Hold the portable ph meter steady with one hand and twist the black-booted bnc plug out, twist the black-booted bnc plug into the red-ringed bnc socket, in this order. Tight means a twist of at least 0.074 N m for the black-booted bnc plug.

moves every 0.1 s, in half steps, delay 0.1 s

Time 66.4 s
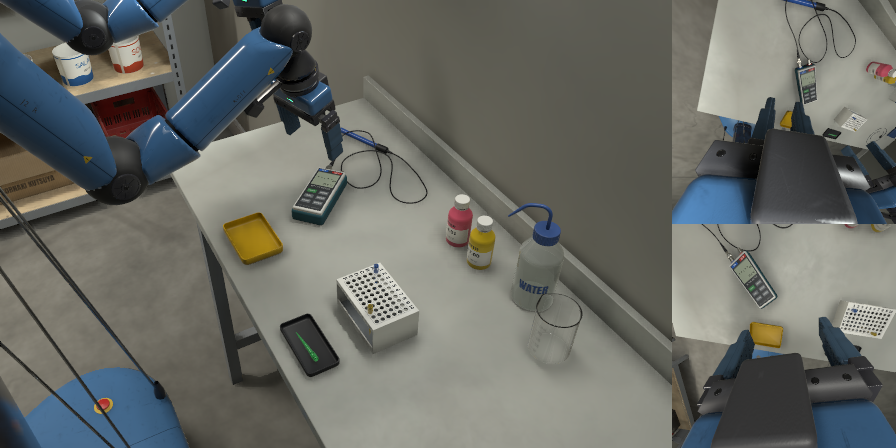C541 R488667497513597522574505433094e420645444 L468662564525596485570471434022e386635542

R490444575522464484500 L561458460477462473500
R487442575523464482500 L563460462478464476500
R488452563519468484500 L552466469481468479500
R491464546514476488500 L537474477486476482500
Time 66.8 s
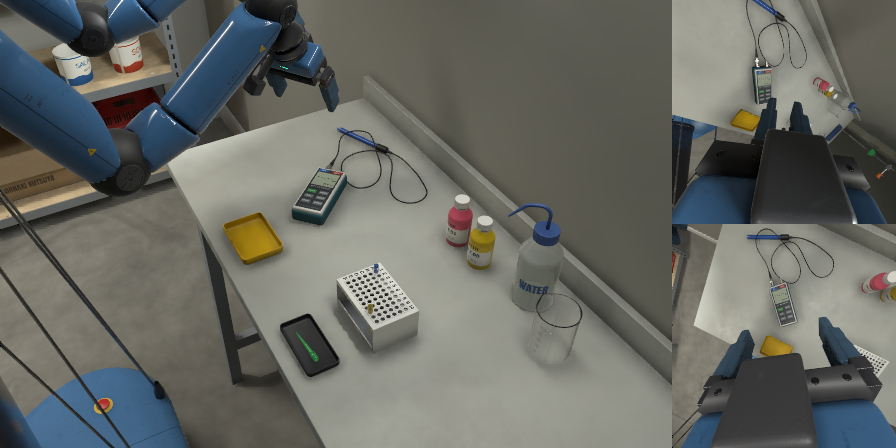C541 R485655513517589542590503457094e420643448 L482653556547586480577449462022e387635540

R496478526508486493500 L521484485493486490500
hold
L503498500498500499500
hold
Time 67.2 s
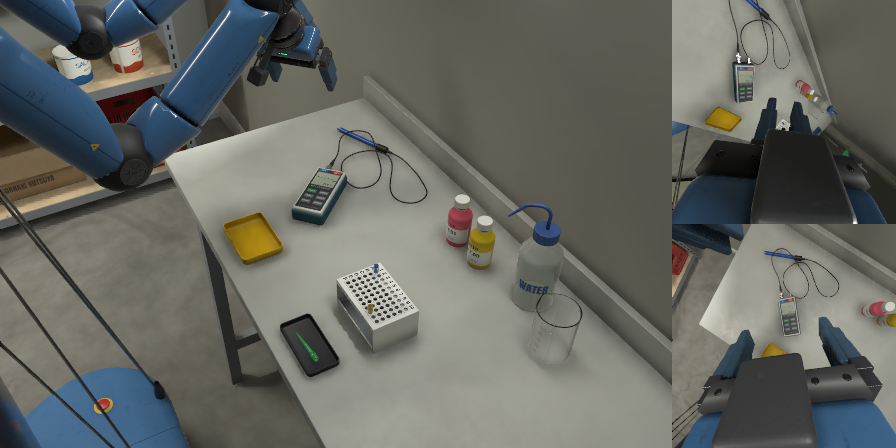C541 R484651518516587547594501466094e421642449 L486650553554582481577442472022e387636538

L499500502
R500502500 L497502500
R498508499e498510499 L498508499e500510500
R498518499e498522499 L500518500e500520500
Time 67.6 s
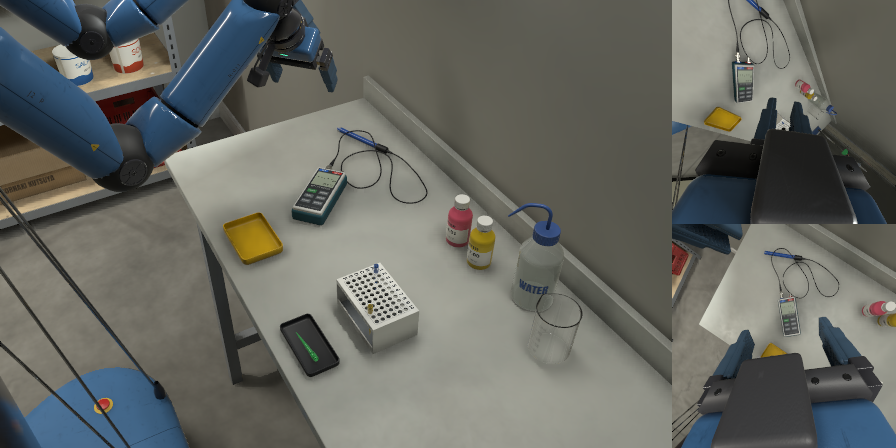C541 R485652518516587547594501465094e421642449 L486650554554582480576442472022e387636538

R500528500e500530500 L500528500e500530500
R502536501e500536500 L500536500e500536500
R500542500e498542499 L500544500e498542499
R500550500e495544496 L500550500e498544499
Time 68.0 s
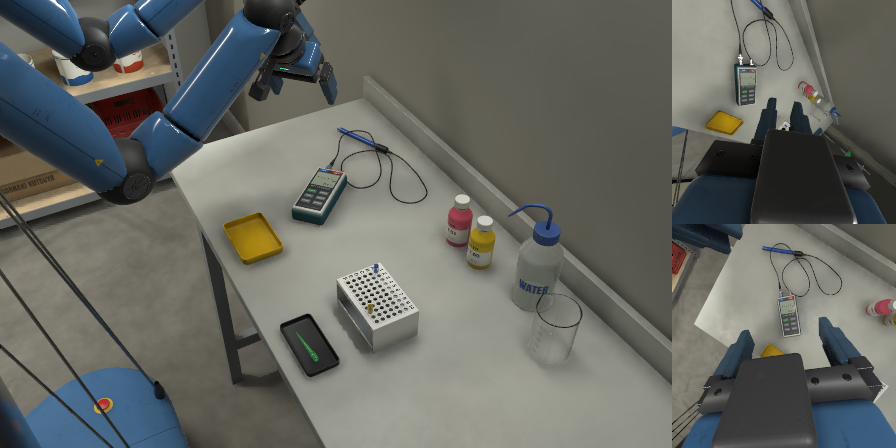C541 R484659518516587547594501465094e420649449 L486657554554582480576442472022e387642538

R500548500e495544496 L498548499e498542499
R498540499e498542499 L498540499e500540500
R498540499e498542499 L500540500e500540500
R500538500e500540500 L500538500e500540500
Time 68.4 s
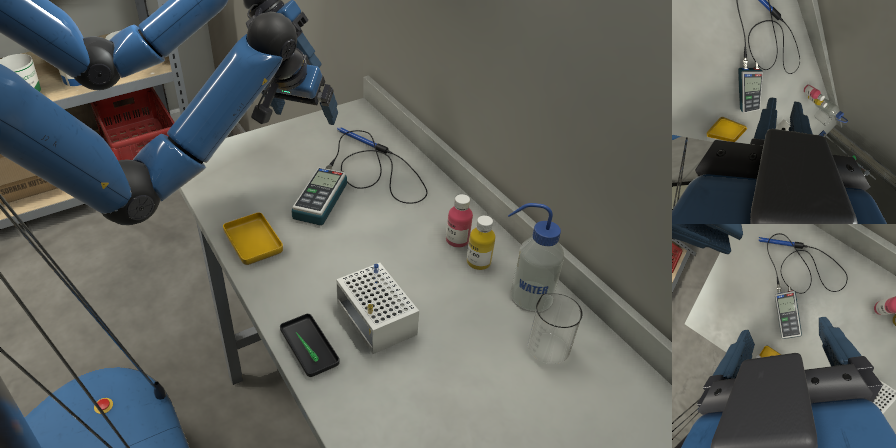C541 R484671518516587547594501465094e420660449 L486669554554582480576442472022e386653538

R500538500e500540500 L500538500e500540500
R500540500e498542499 L500540500e500540500
R500540500e500542500 L500540500e500540500
R500540500e500542500 L498540499e500542500
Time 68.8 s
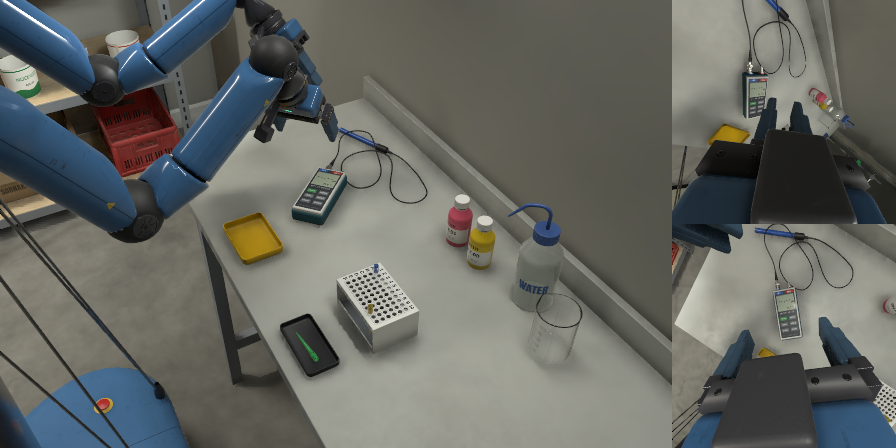C541 R484680518516587547594501465094e420669449 L486678554554582480576442472022e386662538

R500538500e500542500 L498538499e500542500
R500540500e500542500 L500540500e500540500
R500538500e500540500 L500538500e500540500
R500540500e498540499 L500540500e500540500
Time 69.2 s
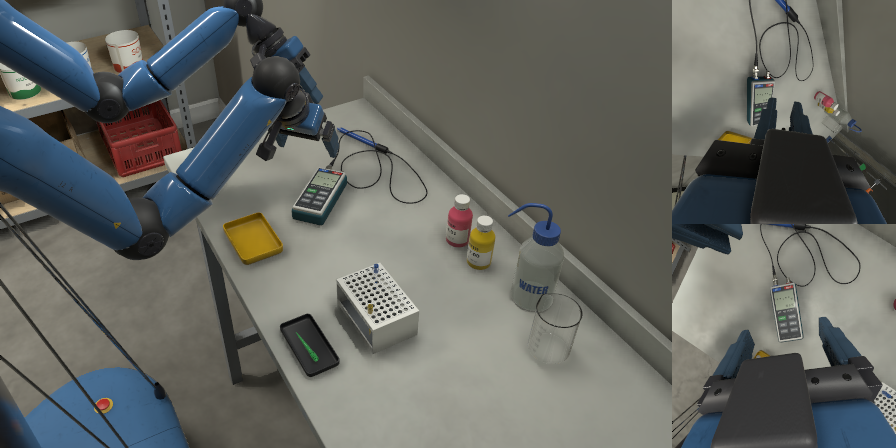C541 R484688518516587547594501465094e420676449 L486686554554582480576442472022e386669538

R500538500e500540500 L500538500e500540500
R498538499e498542499 L498538499e500540500
R498538499e498542499 L498538499e500540500
R500538500e500540500 L500540500e500540500
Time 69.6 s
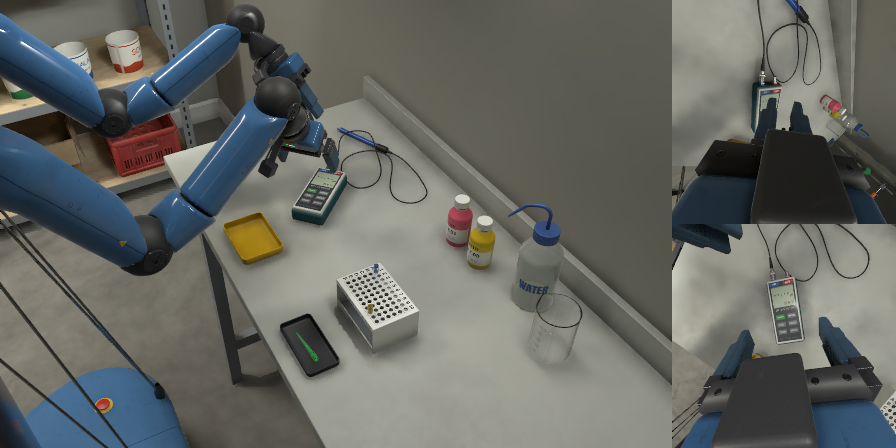C541 R484696518516587547594501465094e420685449 L486695554554582480576442472022e386678538

R500540500e500540500 L500540500e500540500
R500540500e498540499 L500540500e500540500
R499538502e498540499 L500538500e500540500
R499538502e498540499 L500538500e500540500
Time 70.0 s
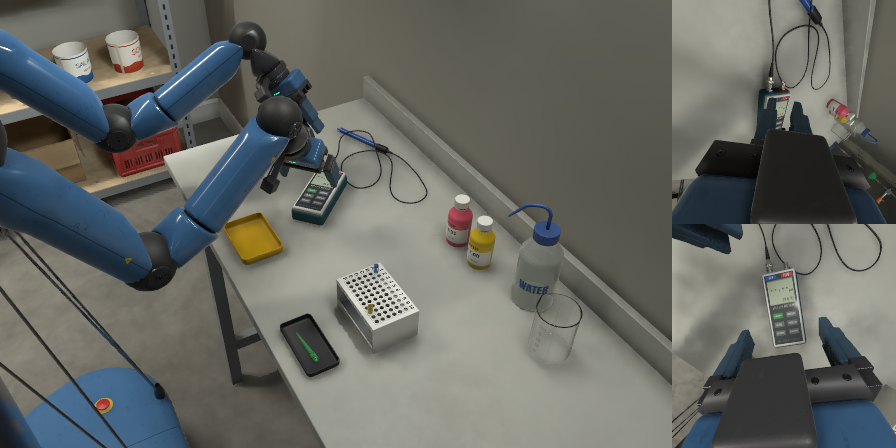C541 R484705518516587547594501465094e420694449 L486704554554582480576442472022e386687538

R500538500e498540499 L500538500e500540500
R498536499e501540498 L498536499e500540500
R500528500e503538502 L498526499e504538501
R500516500e503526502 L500516500e504526501
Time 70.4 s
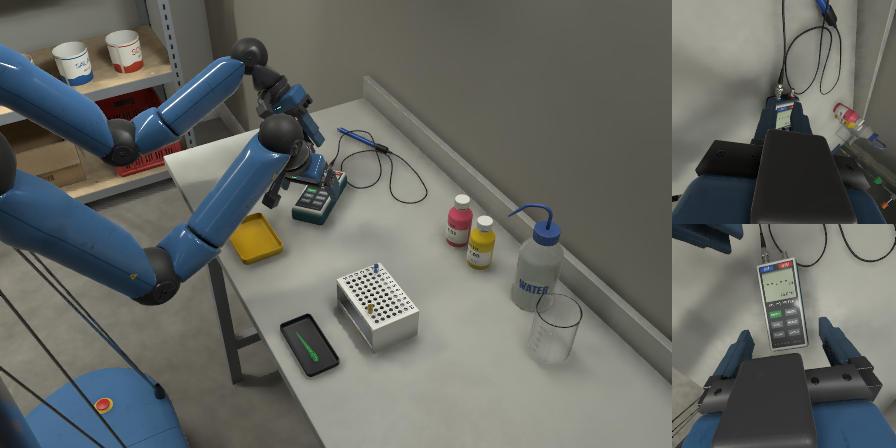C541 R484714518516587547594501465094e420703449 L486712554554582480577442472022e386696538

R500508500e500512500 L500508500e502512501
R498502499
hold
hold
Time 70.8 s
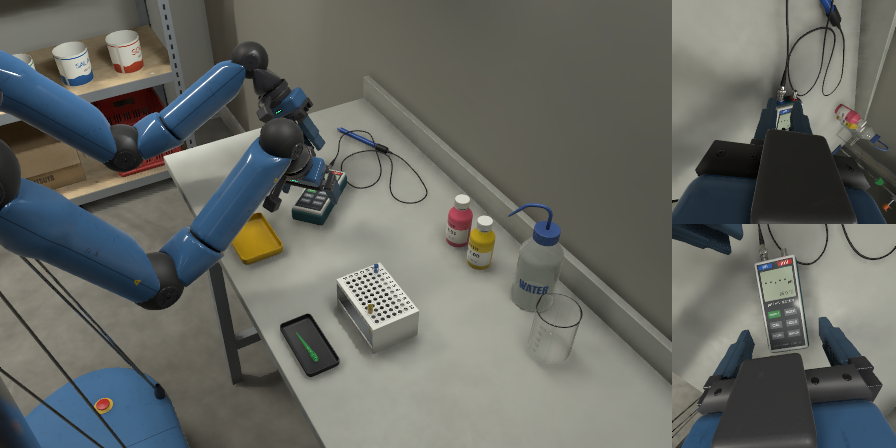C541 R484715518516587547594501465094e421706449 L486713554554582480576442472022e387699538

hold
R502514504
R502526507
R502532507
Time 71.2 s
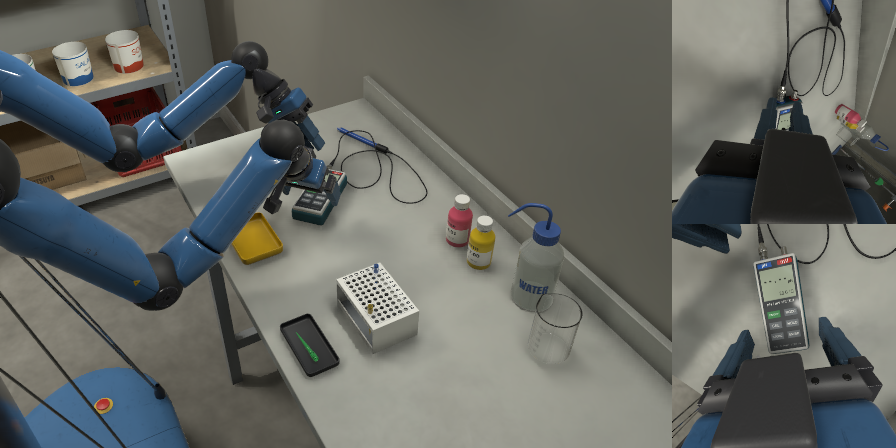C541 R485717519516587547594501465094e420706449 L486714554554582480576442472022e387699538

R502534507
R501530506500500497500
R501524506
R500516503
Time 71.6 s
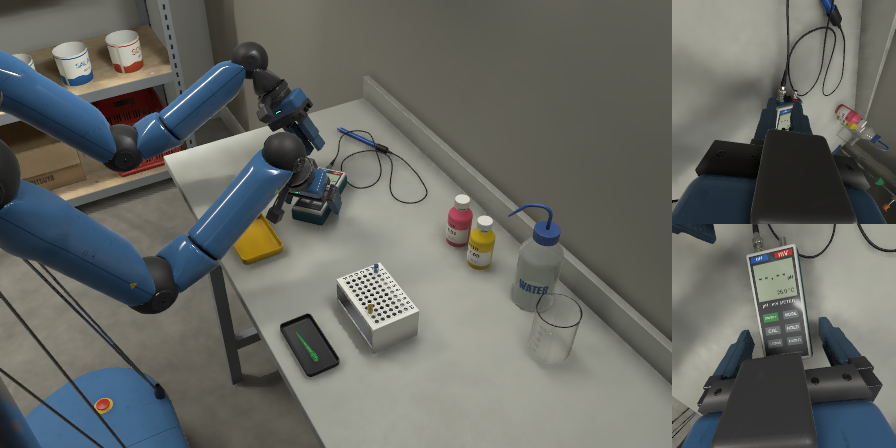C541 R485724520517587547594500465094e418708448 L486714554554582480576442472022e387699538

R500508503
R500504500
hold
R500500500500500500460
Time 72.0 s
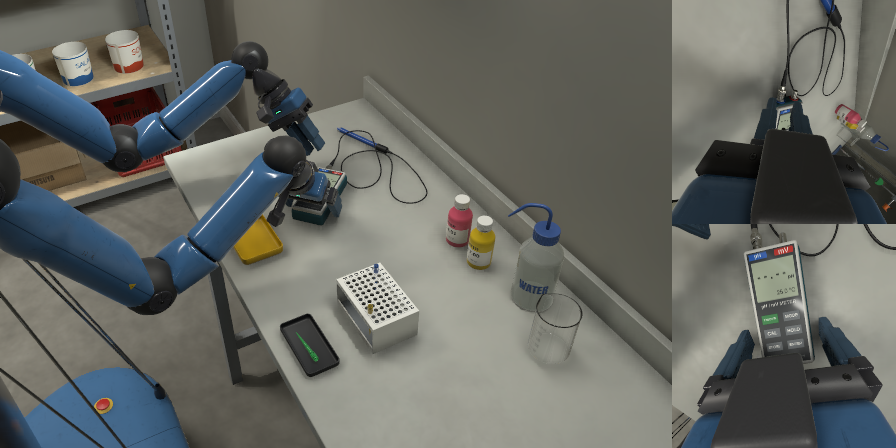C541 R485726521517587547594500465094e418708448 L486714554554582480576442472022e387699538

R500500500500500500460
R500498500500500500460
R500498500500500500460
R500500500500500500460
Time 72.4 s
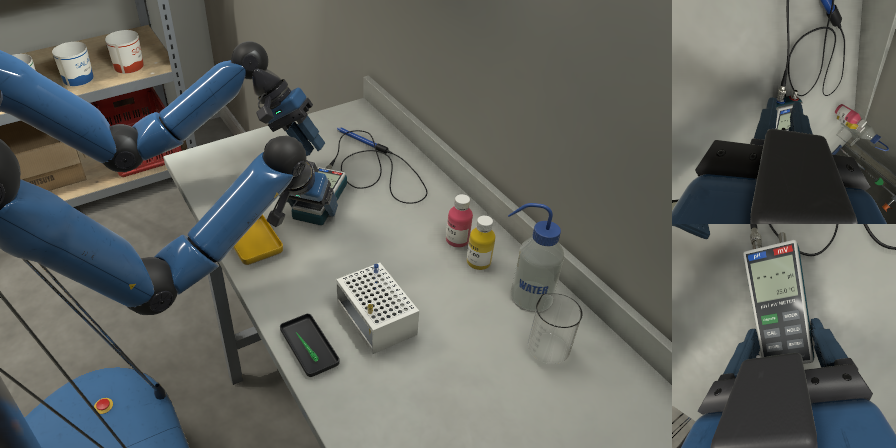C541 R485726521517587547594500465074e418708448 L486714554554582480576442472022e387699538

R498500499500500500490
R498498499500500500490
R498498499500500500490
hold
hold
R500498500
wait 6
L506512499
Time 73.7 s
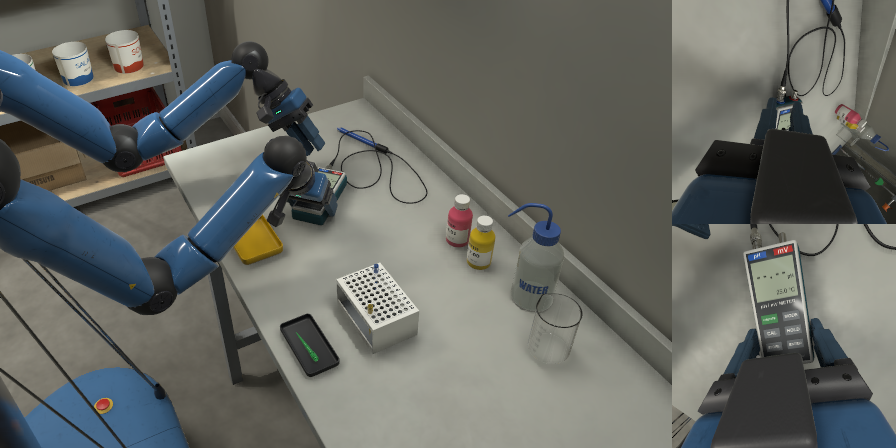C541 R485726521517587547594500465074e418708448 L486714554554582480576442472022e387699538

L512526497
L516532495502500501500
L518532493
L518530493
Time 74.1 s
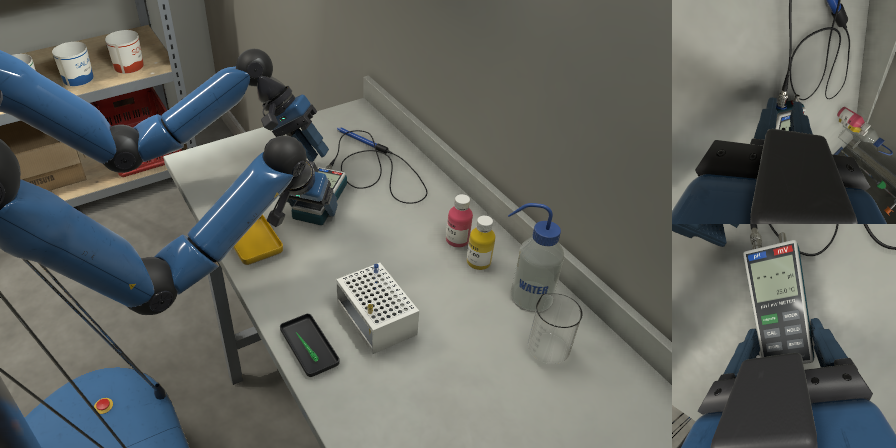C541 R485726521517587547594500465074e418708448 L488718553554582480577443471022e387699538

L518528493
L515522493
L511516495500500500500
L504508498
